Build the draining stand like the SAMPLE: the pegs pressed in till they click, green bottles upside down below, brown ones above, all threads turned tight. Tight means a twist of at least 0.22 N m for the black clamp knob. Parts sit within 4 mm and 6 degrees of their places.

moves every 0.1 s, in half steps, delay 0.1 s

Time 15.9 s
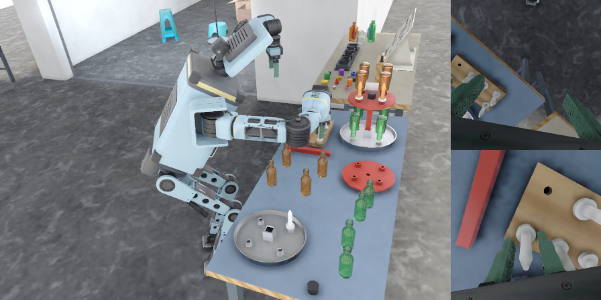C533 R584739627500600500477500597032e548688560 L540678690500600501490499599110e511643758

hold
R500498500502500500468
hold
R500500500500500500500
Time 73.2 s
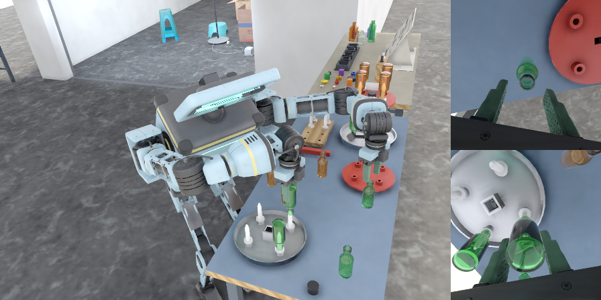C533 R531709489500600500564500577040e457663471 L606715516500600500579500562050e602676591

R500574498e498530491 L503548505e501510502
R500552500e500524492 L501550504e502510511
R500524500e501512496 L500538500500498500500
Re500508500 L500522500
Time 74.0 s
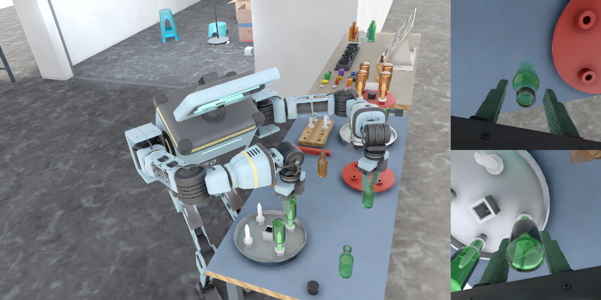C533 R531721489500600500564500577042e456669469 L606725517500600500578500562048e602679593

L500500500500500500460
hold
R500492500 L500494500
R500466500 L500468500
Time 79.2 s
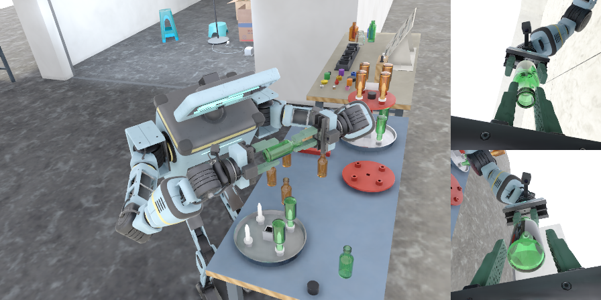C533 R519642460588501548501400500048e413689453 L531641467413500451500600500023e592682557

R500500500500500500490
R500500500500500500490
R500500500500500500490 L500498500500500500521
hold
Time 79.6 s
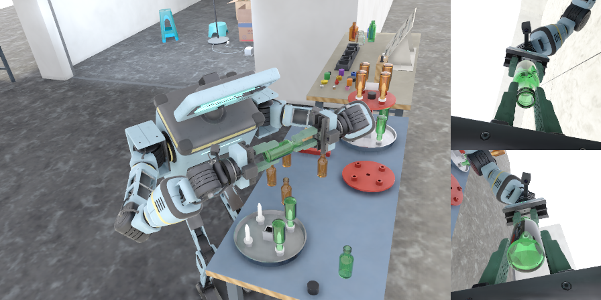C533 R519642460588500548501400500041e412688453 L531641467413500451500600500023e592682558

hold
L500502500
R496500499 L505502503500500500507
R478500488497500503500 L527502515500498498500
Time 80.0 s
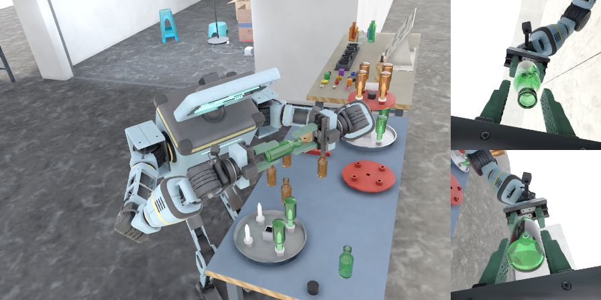C533 R519642460588501548501400500041e412688453 L531641467413500451500600500044e592681557

R458504479492500508500 L553506525502496492500
R453510480485500519500 L575516531502494482500
R460520486481500528500 L587526532503490472500
R471532499478500530500 L593536531504488468500e520478552
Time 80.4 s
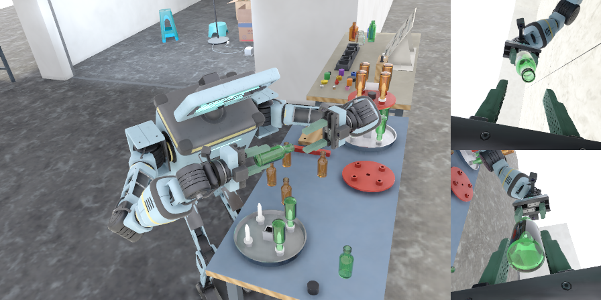C533 R511643456588510547508401506041e407685453 L541643471414507449507600501051e595681564

R479544511476498529500 L596544528506488466500e517476549
R485552519476498531500 L595550523507488465500
R487556521478498532500 L596550521507490465500
R486556523478498532500 L596552521507490465500
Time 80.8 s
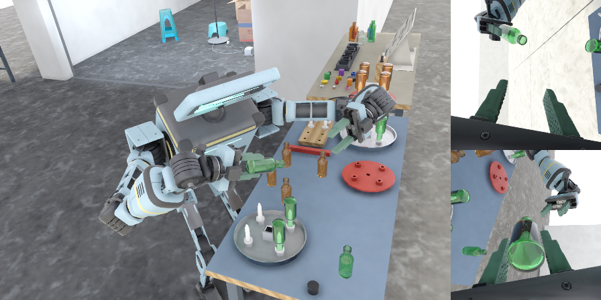C533 R506652458581538544530408523041e404678453 L562652477424529442531595507051e599677574

R486554523478498532500 L592552518507490465500
R486554523478496532500 L584558510509490465500
R487556521478496530500e502472500 L574566502509492465500
R487556521478496530500 L555578487509492465500e501498504
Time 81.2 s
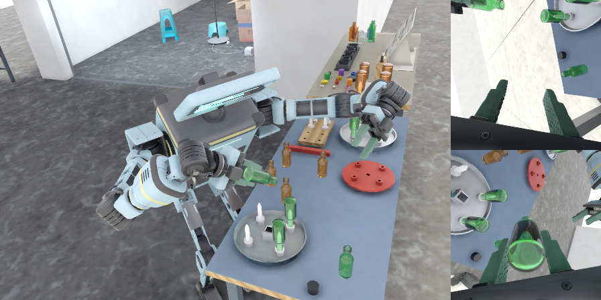C533 R503665463568563537550423538041e403674454 L582664481439551439554583515051e600675579

R484554523480496532500 L536586472509492465500e499498496
R484552523480496532500 L516586461510494466500e495504480
R485550521480496532500 L495580453510494467500e493506469
R482554522480494532500 L474574448510494466500e490500465
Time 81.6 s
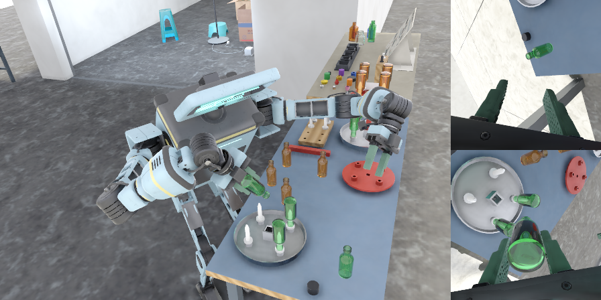C533 R500677468550582527565444551041e405668454 L591682476458568440573565523051e600675577

R483552520480494532500 L456560446510494466500
R483548520480496532500 L444550443512494466500
R485550521480496532500 L438552442512496466500
R486548517482494531500 L436550441512496466500
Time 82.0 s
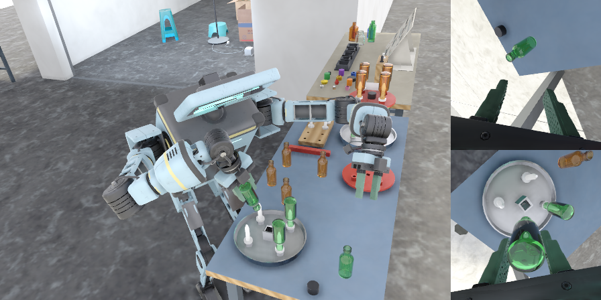C533 R496688473527595515574470561041e411665455 L583696464480582446585542531051e596675567

R486544513483494529500 L440550442514496468500
R489538510486496523500 L447548448513496470500
R492530506489498520500 L454548454513496472500
R495518503 L466544461512496474500
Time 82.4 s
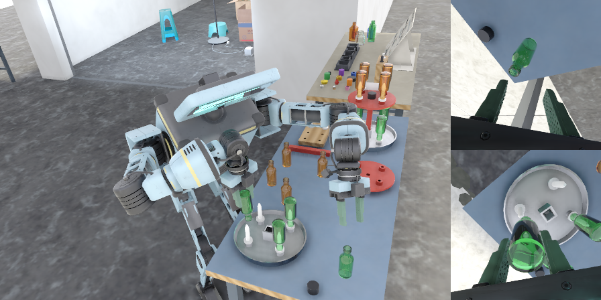C533 R493698476505600503575494566041e418663456 L570707452502589454592516536051e587672550

R500504500499500504500 L479536470509498480500
R500500500 L488520483505500489500
hold
hold
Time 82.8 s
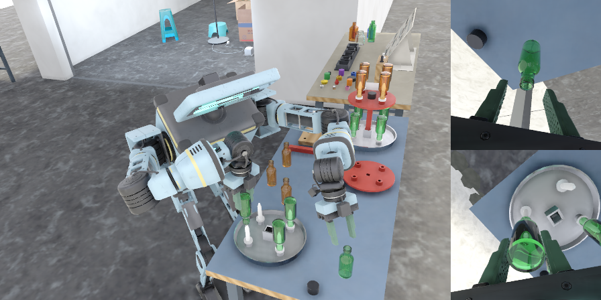C533 R492701476500600500575500566041e421663456 L564715445516591461592500538051e578672539

hold
R500518500
R500536500
R500548498e495520495
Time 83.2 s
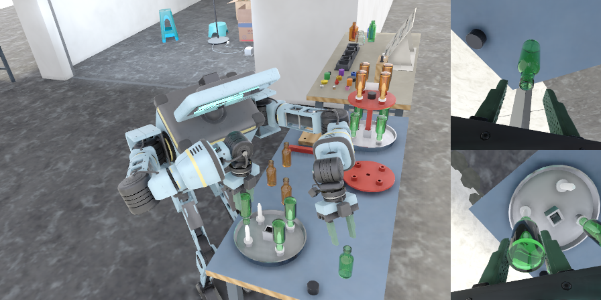C533 R493702477500600500575500566041e421664456 L564715445516591461592500538051e578672539

R500552498e495522495 L500504498
R500566500e494532492 L506524491
R500574500e496536493 L512542484e495512495
R500554500 L512544484e493522488
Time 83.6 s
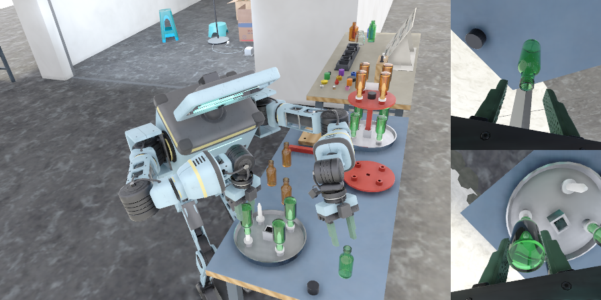C533 R493714477500600500575500566041e420669455 L565717444516590461592500538051e577673539

R500522500 L505530487e494520492
R500510500 L502516492
hold
L502502499
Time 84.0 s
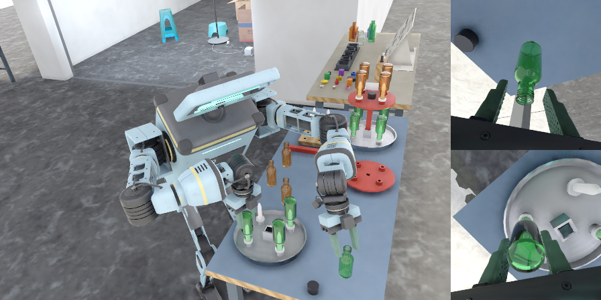C533 R492721477500600500575500566041e419672454 L566724441516591461592500538051e576676537

R500510500500500500519 L500502500500500500460
L500502500500500500460
L500500498500498500460
R502500499 L500498500500498500466
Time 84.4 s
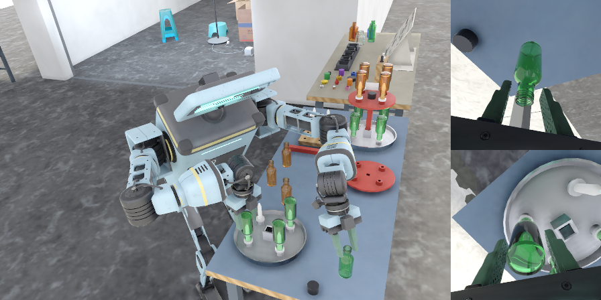C533 R492722477500600500575500566060e419672454 L567724441516591461592500538034e576676537

L500498500500500500500
hold
R500494500 L500494500
R500466502 L498470501
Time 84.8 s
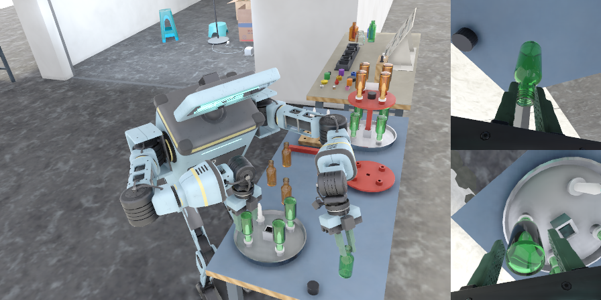C533 R493722476500600500575500566060e419673454 L567724441516591461592500539022e576676537

R498436500499500498506 L500440502500500502500
R497418497499500485500 L497422512495498511500
R494412490500502473500 L492418523492496523500
R482420479500504467500 L491424537490496531500
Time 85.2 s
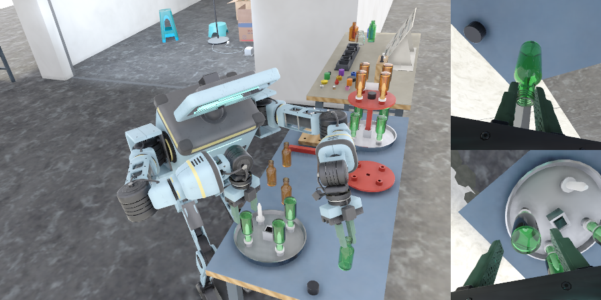C533 R493710476505600500575497566066e417668455 L566713442513591460592504539022e577672539

R471426466501504463500 L489432547490496534500
R464430460501504461500 L488436559490496534500
R461432458501502461500 L488438567491494535500
R461432458501502463500e407508516 L487440569493494535500
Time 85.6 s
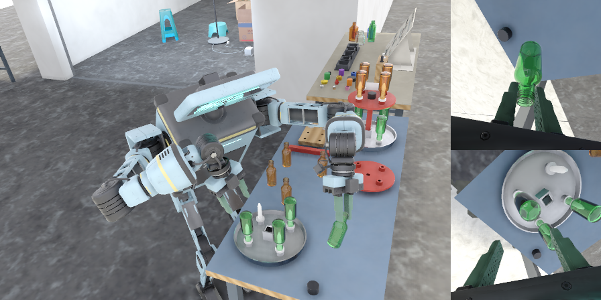C533 R487693469532595499573476564066e399667455 L564698452493588453586529541022e586669550

R460430455501504463500 L487442571495496538500
R459430457503504462500 L485442570495498538500
R459430457503502462500 L481446568495498538500
R459430457503502462500 L469452558497498536500
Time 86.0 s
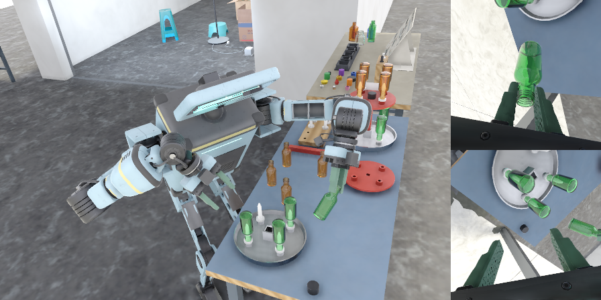C533 R478678460558582499565455562066e379670459 L561685468471580448574553542022e595670565

R459430457503504464500 L458462547499498537500e516510537
R457428457503504462500 L441472533501498537500e512508526
R461430458503502462500 L425482519501500537500
R474442463503500464500e464512522 L413486510501500537500
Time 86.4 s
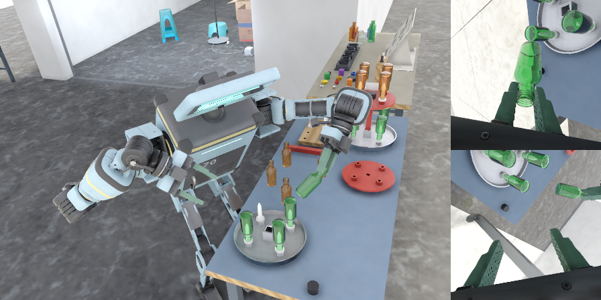C533 R469662450579562499550437559066e366674465 L552676478452569446555572542022e598673573

R491456469502502466500 L406490504501500537500
R513478481503502470500 L405494501501502537500
R527494490501500478500 L405494501503504538500
R521500497501500488500 L408492496504504536500
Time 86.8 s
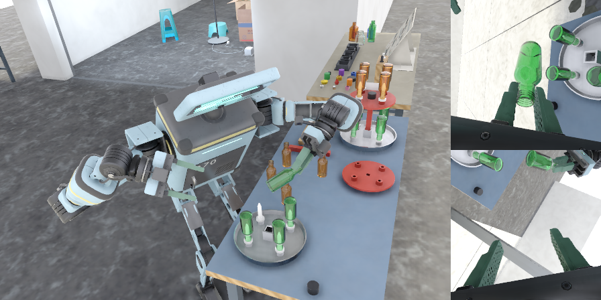C533 R467652444592540499533425557066e360677469 L531674480434553447533584543022e598677571

R508500500 L414490489506504536500e488520466
L426488476506506536500
L438486458506506536500
L453484441506506536500
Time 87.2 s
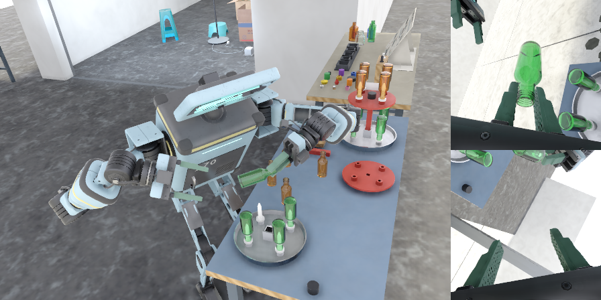C533 R469652443594535499529423557066e361678468 L512672477420535451511588546022e595682563

L462480427506508534500
L469478418508508535500
L470478419508508535500
L473480423506508532500
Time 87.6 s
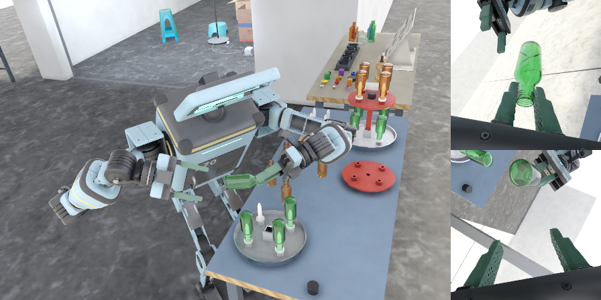C533 R469652443594535499529423557066e361678468 L503667462411515458490586551022e584691547

L476482428507510531500
L480484438506508524500
L484486449505506520500
L491492471503504513500
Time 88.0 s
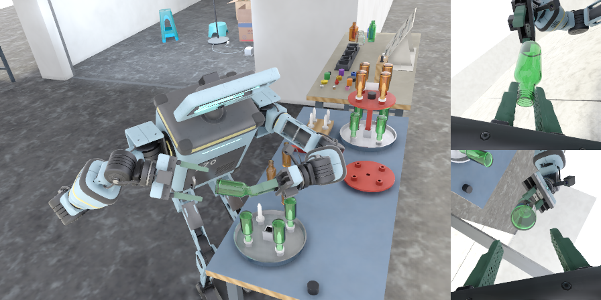C533 R469652443594535499529423557066e361678468 L498664446406497465476579556022e569697533

L498498491
L502498500
hold
hold
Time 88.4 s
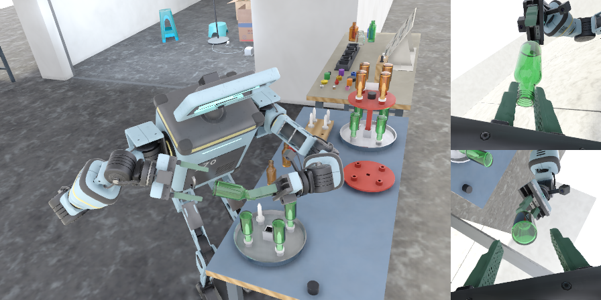C533 R469652443594535499529423557066e361678468 L497662442406492467473577558022e564697529

hold
R530512495
R560524490500498498500
R570528492
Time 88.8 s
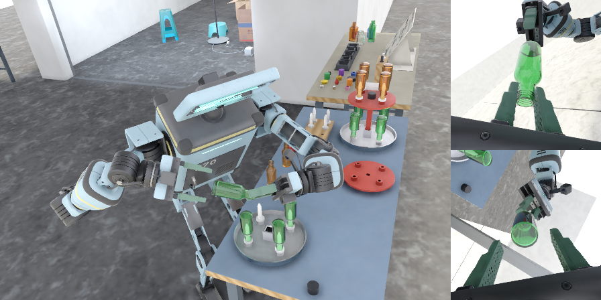C533 R474654443594534499529423557066e363679467 L496662442406492467473577558022e564697529

R558522498500500500500
R533510502
R508502500
hold
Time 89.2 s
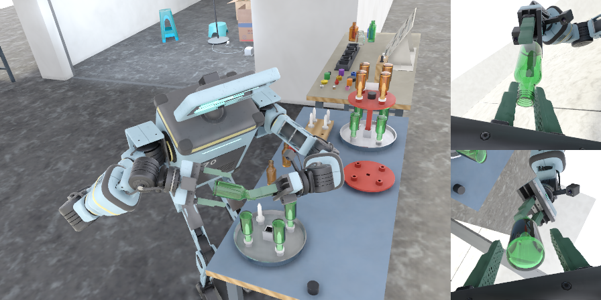C533 R484657442594534500528423557066e371680462 L497662442406492466473577558022e565697529

R498500500500500500460
R500500500500500500460
R500500500500500500460
R500500500500500500460
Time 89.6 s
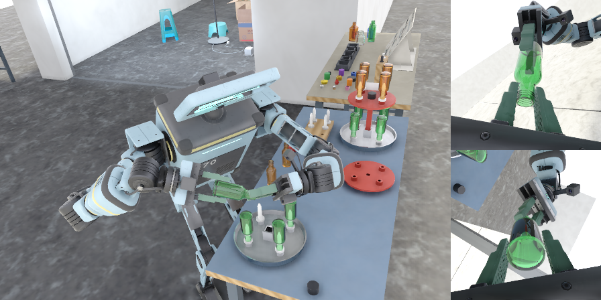C533 R484657442594534500528423557042e371680462 L497662442406492466473577558022e565697529

R500500500500500500490
R500500500500500500490
R500500500500500500490 L500500500500500502522
hold
hold
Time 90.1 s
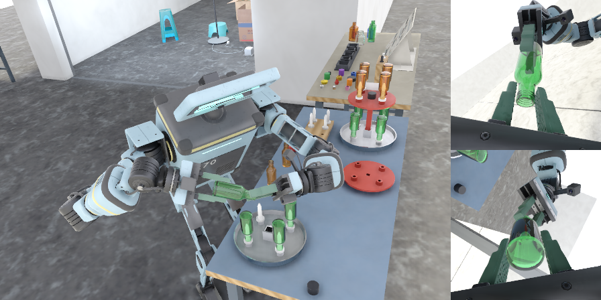C533 R484658442594535500529423557041e371680462 L497662442406492466472577558041e565697530

hold
R496498501 L502502500
R473492502499500504500 L520506501
R453488505498498510500 L535512500
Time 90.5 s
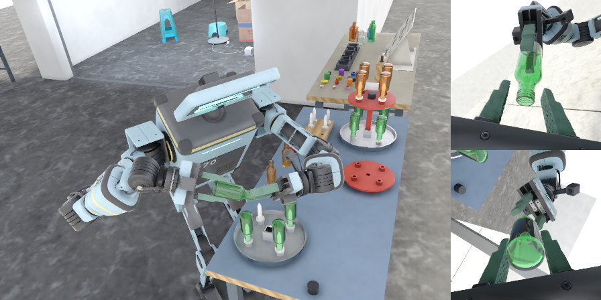C533 R483657442594535500529423557041e370680462 L497663442406491466472577558044e565697530

R458496521495498521500e483474510 L527510500
R479514536494498532500
R508532553493496535500
R530546563493496537500
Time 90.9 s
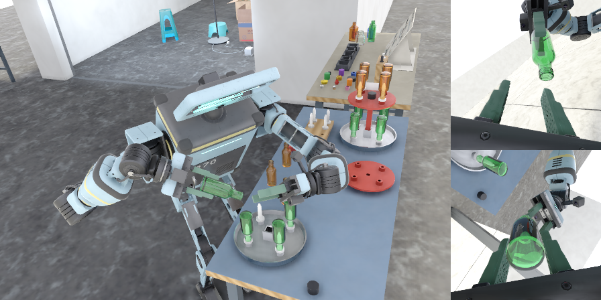C533 R476659448586551500541432560041e367675464 L502664442406491466472577558044e566698531

R539552567495496538500
R540552572495494536500
R541550570493494535500e566462481
R541550570495494536500
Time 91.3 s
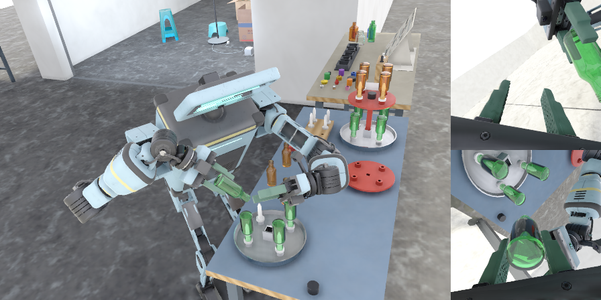C533 R484670463568573500556448565041e379670460 L502664442406491466472577558044e566698531

R538548571495494536500
R536548571495494536500
R538548571497494536500
R538550571497492536500
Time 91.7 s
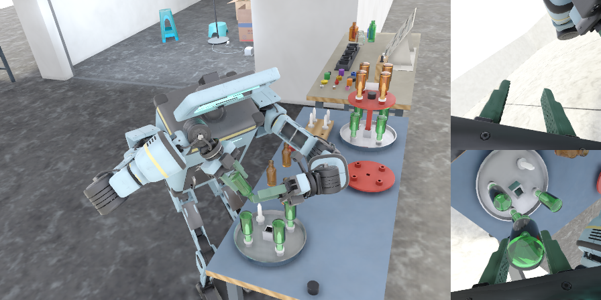C533 R492681478545589500564468569041e397661457 L502664442406491466472577558044e566698531

R539548569498492534500
R537548569498492534500e609476518
R533546566498492534500e601476525
R529546559498494533500
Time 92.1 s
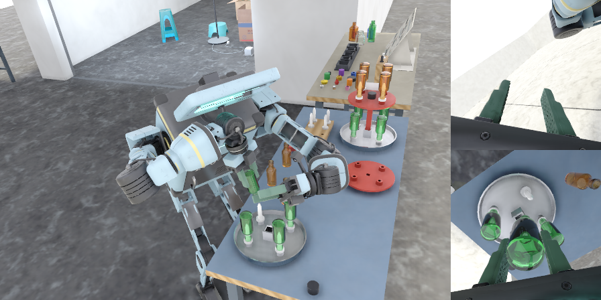C533 R501692494519598500566487574041e421656458 L502664442406491466472577558044e566698531

R521542542500494527500
R512536526501496521500
R505522512502498511500
hold
